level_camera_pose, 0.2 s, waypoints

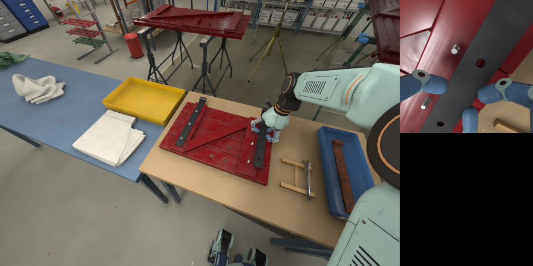R 284 517 365, -5 100 1, 93 5 -36, 33, tips 0 -31 134, 16 14 130, -15 14 130. Base. Camera 582, 0 81 58, 100 0 0
R571629341495600501593505464033t500500500i500500500m500500500 B500500500

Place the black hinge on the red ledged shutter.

R571629341494600502593506464018t500513492i494492495m505492496
